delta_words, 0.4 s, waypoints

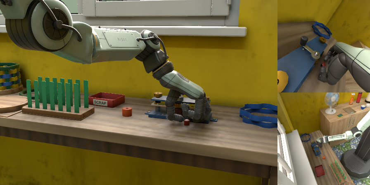R 144 298 862, 2 100 0, 98 -2 -21, 13, tips 22 34 128, 23 79 130, 8 53 89, -13 48 80. Camera 304, 0 23 97, 100 0 0

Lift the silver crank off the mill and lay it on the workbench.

R up 18 open 1t500500500i500500500m499500500r500500500
